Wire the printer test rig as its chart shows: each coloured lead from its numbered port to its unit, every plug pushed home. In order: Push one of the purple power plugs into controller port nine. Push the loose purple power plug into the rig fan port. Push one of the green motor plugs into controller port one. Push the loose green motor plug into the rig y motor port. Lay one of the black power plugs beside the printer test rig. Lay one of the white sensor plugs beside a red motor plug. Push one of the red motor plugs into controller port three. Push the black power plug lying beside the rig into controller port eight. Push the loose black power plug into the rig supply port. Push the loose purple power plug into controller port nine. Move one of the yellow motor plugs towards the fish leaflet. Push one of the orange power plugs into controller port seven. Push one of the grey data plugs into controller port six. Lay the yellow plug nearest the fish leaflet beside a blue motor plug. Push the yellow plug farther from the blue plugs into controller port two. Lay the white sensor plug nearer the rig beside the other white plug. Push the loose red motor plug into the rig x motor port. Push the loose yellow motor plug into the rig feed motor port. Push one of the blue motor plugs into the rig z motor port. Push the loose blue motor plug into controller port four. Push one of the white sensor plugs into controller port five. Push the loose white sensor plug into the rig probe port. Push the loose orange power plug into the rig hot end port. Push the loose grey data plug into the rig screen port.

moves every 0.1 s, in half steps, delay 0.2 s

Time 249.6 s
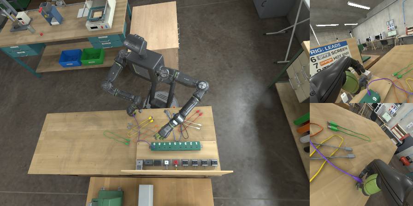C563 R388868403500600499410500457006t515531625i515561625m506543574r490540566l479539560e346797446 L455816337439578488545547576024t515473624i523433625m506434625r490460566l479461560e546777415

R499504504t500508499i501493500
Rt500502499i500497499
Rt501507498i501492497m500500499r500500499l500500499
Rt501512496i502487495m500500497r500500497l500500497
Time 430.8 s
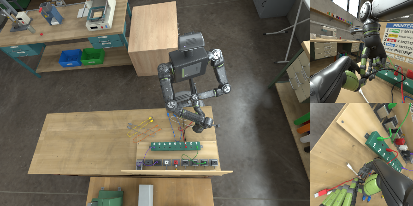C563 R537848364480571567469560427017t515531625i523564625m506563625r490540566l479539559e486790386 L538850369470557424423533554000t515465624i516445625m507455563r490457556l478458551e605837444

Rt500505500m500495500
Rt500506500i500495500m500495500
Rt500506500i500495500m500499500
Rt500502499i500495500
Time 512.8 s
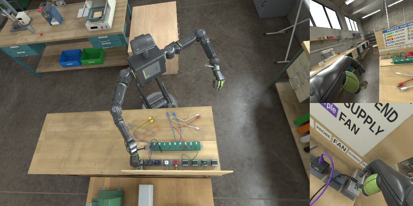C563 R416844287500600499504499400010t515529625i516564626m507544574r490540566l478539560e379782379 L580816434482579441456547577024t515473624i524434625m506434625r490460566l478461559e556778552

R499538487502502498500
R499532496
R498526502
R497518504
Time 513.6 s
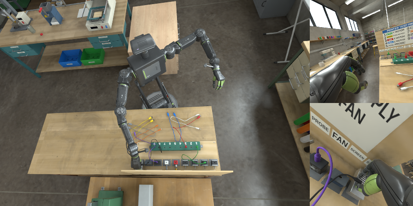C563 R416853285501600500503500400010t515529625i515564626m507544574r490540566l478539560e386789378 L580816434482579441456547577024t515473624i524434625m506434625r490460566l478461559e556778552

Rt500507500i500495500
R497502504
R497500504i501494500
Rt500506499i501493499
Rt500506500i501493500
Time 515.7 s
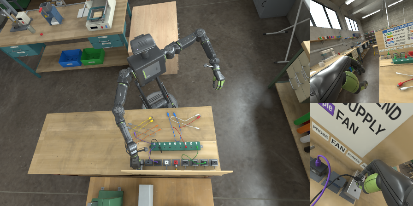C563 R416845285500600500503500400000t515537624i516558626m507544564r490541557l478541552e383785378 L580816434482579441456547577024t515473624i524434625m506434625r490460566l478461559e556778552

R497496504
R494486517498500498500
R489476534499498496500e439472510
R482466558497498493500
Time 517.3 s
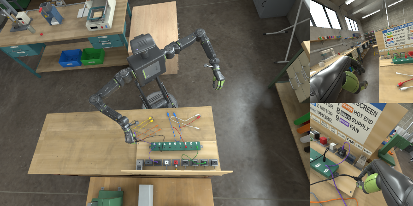C563 R408836335521598494506493400000t515537624i516558626m507545563r490542556l478542551e332779406 L580816434482579441456547577024t515473624i524434625m506434625r490460566l478461559e556778552

R499506553501498494500
R498502528501498496500
Rt503514495r500501500
hold
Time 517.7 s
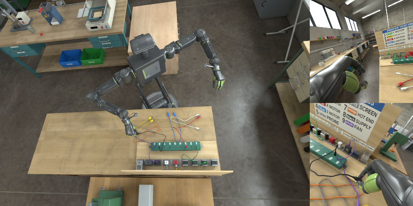C563 R409838347526596494507492401000t515537624i516558626m507545563r490542556l478542551e328780412 L580816434482579441456547577024t515473624i524434625m506434625r490460566l478461559e556778552

hold
hold
hold
hold
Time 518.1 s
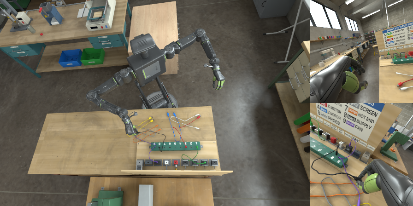C563 R409838349527596494508492401000t516537624i516557626m507545563r490543556l478541551e327780412 L580816434482579441456547577024t515473624i524434625m506434625r490460566l478461559e556778552

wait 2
R502498500
R504498501 B500500498
R506498501 B500500497
R508498502500498500500 B500499496
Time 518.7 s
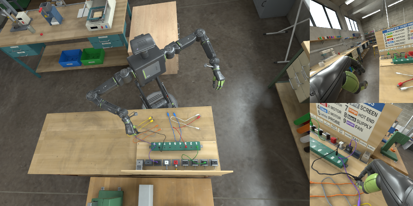C563 R409838348527596494508492401000t516537624i516557626m507545563r490543556l478541551e327780412 L580816434482579441456547577024t515473624i524434625m506434625r490460566l478461559e556778552

R510498500 B500499495
R513498499500498500500 B500499493
R516498499500496500500 B500499492
R518498500 B500499491
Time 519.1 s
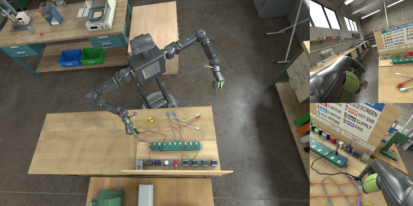C563 R409838348526596494507492401000t516537624i516557626m507545563r490543556l478541551e327780412 L579816431481579442457547577024t515473624i524434625m506434625r490460566l478461559e557778550

R520500500500496500500 B501499491
R522500501500496500500 B501498490
R525498499500494500500 B500498488
R527498497498494500500e515498479 B500498487
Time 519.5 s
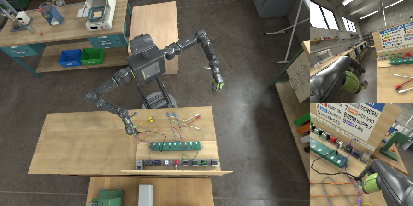C563 R409838348526596494507492401000t516537624i516557626m507545563r490543556l478541551e327780411 L577816427479579442460547579024t515473624i524434625m506434625r490460566l478461559e558778546

R529498500498494500500e517496477 B500498486
R533498501500494500500e517494475 B500498485
R535498499500494500500e520496473 B500498484
R537496498500494498500e520498473 B501498483
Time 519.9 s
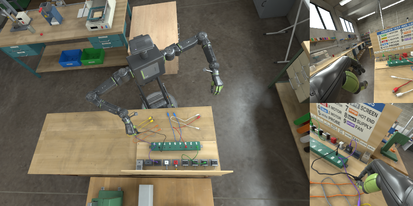C563 R409838349526596494508492401000t516537624i516557626m507545563r490543556l478541551e326779410 L573816421477579443463547580024t515473624i524434625m506434625r490460566l478461559e559778540

R539498500500492500500e522498472 B501497482
R539498498500492500500e524498472 B500497481
R539498498500492500500e527498471 B500497481
R541498500500492498500e528496473 B501497480
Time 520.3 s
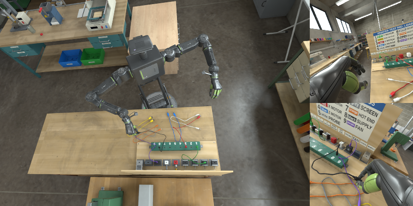C563 R409838348526596494508492401000t516537624i516557626m507545563r490543556l478541551e326779409 L568816412474579445467547582024t515473624i524434625m506434625r490460566l478461559e561778533

R545498499498492500500 B501497480
R548498496498492500500 B500497479
R549498498500492500500 B500497478
R549498500500492500500 B500497477
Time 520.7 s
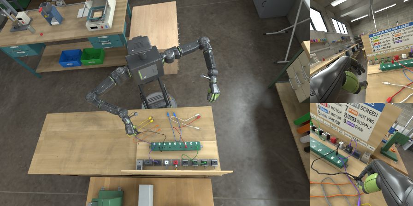C563 R409838348526596494508491401000t516537624i516557626m507545563r490543556l478541551e326778409 L563816405471579446472547584024t515473624i524434625m506434625r490460566l478461559e562778527

R549498500500490500500 B501497477
R551498498500490498500 B501497477
R552498496500490498500 B501496476
R552498496500490500500e537494469 B500496475
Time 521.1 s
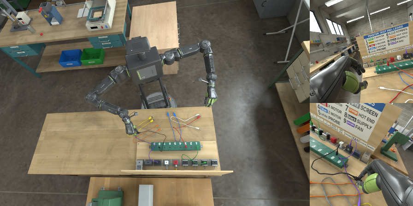C563 R409838348527596494508492401000t516537624i516557626m507545563r490543556l478541551e326778408 L555816394467579448478547586024t515473624i524434625m506434625r490460566l478461559e563778515

R553498499498490500500e537492469 B500497475
R553498499498490500500 B500497475
R555496499500490500500 B501496475
R556496497500490500500t501514495 B501496475
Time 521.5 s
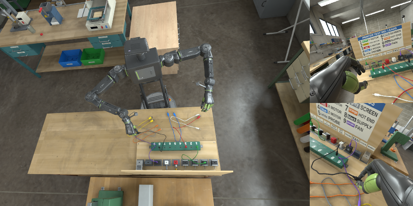C563 R409838348527596494508492401000t516537624i516557626m507545563r490543556l478541551e326778409 L547816386463579451484547587024t515473624i524434625m506434625r490460566l478461559e563778507

R554500497500490498500 B501496475
R553500499500490498500 B500496475
R555498501498490500500 B500497475
R553496499498490500500e543498472 B500497475
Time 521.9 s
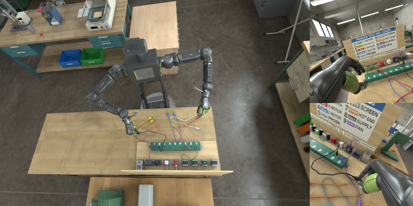C563 R409838348527596494508492401000t516537624i516557626m507545563r490543556l478541551e326778410 L536816376459579454491547588024t515473624i524434625m506434625r490460566l478461559e562778494

R555496499500490500500e538494473 B501496475
R554496497500490500500e540496474 B501496475
R552500496500490500500e542500474 B501497475
R551500498500490500500e538504475 B500497475
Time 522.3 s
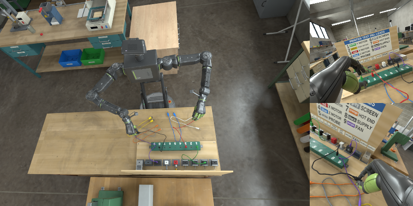C563 R409838348526596494508492401000t516537624i516557626m507545563r490543556l478541551e327778411 L526816368456579457498547588024t515473624i524434625m506434625r490460566l478461559e560778483

R553496501498490498500e539504478 B500496476
R551496500498490498500e535502479 B500496476
R547498500500492500500e539500478 B501497477
R547496498500492500500 B501497477
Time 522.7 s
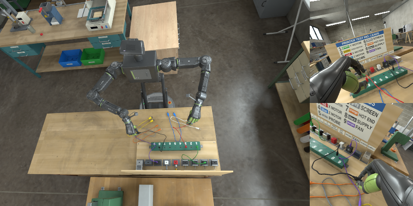C563 R409838348527596494508491401000t516537624i516557626m507545563r490543556l478541551e328778413 L515816361453579460504547588024t515473624i524434625m506434625r490460566l478461559e558778473

R547498498500492500500 B500497478
R547498500500490500500 B500497479
R545496501498492500500 B501497480
R543496501498492500500 B501497480
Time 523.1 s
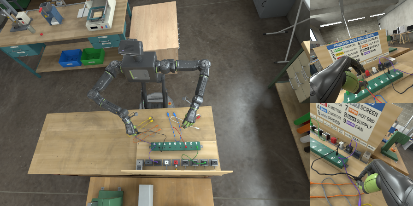C563 R409838348526596494507492401000t516537624i516557626m507545563r490543556l478541551e329778415 L506816355451579463510547588024t515473624i524434625m506434625r490460566l478461559e556778466

R539500498500492500500 B500497480
R539498498500492498500e532496484 B500497481
R539496500500494498500 B500497482
R536496501498494500500 B500498483
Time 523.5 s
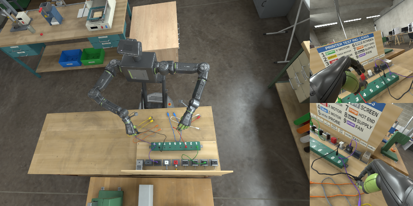C563 R409838348526596494508492401000t516537624i516557626m507545563r490543556l478541551e330779417 L497816350449579466515547587024t515473624i524434625m506434625r490460566l478461559e553778458

R535498501498494500500 B501498484
R531498500500494500500 B501498485
R529498498500494500500 B500498486
R527498499500494500500 B500498487
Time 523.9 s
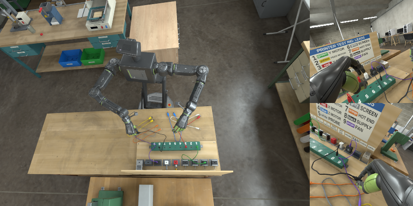C563 R409838348527596494508492401000t516537624i516557626m507545563r490543556l478541551e331779419 L488816347447579469520547586024t515473624i524434625m506434625r490460566l478461559e550778450

R526496503500496500500 B500498488
R524498503500496500500 B500498489
R520498500498496500500 B500499490
R516498499498496500500 B501499492
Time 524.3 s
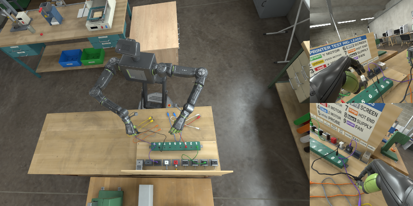C563 R409838349526596494508492401000t516537624i516557626m507545563r490543556l478541551e332779420 L482816345446579471523547585024t515473624i524434625m506434625r490460566l478461559e548778447

R516498501 B500499493
R512498500500498500500e514492493 B500499493
R510496502500498500500e513494495 B500499494
R507494504 B500499496
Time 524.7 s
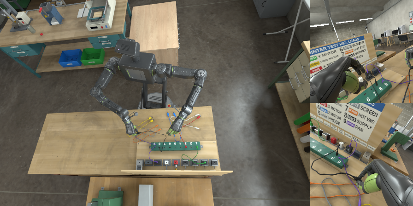C563 R409838348526596494507492401000t516537624i516557626m507545563r490543556l478541551e333779421 L478816343445579473525547585024t515473624i524434625m506434625r490460566l478461559e546778443

R504498503 B500500497
R502498502500498500500
R502498502
hold
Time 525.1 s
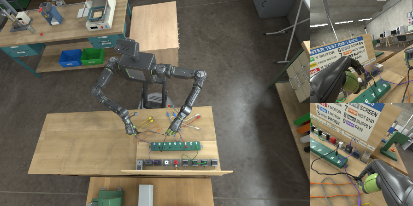C563 R409838348526596494507492401000t516537624i516557626m507545563r490543556l478541551e333779422 L476816342445579473526547585024t515473624i524434625m506434625r490460566l478461559e546778441

hold
hold
R499496504500500498500 L495496505
R504494503502500492500 L480498510495502493500
R508492502503500486500 L462500515493502486500
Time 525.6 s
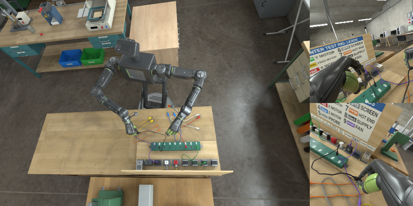C563 R409838348526596494508492401000t516537624i516557626m507545563r490543556l478541551e333779422 L476816342445579473526547585024t515473624i524434625m506434625r490460566l478461559e546778441

R506492501503502484500 L454500517491502486500
R504494503503502484500 L453498519488502487500
R504494503503502484500t500514495i502485494 L453498519488504487500
R504494503503500484500 L456500517490504488500
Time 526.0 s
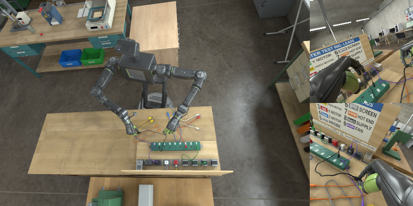C563 R411837348535594496506493400000t516537624i516557626m507545563r490543556l478541551e332782422 L469817345451582470531549581024t515473624i524434625m506434625r490460566l478461559e545778440

R504494503503500484500 L454502517488502487500
R504494501504502480500 L442502523485502485500
R506494501505502477500 L433502527481504482500
R505494503506502473500 L424502529478504479500
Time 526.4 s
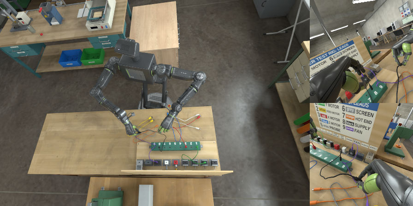C563 R412836348544590498506495400000t515537624i516557625m507545563r490543556l478541551e330784423 L461817348457583465537552577024t515473624i524434625m506434625r490460566l478461559e544779437

R508492502507504469500 L413504533474502478500
R508492502506504471500 L407506536470502477500
R512490502503504476500e500516502 L405506535468502479500
R510490502501502484500 L415514523467502481500e443540423
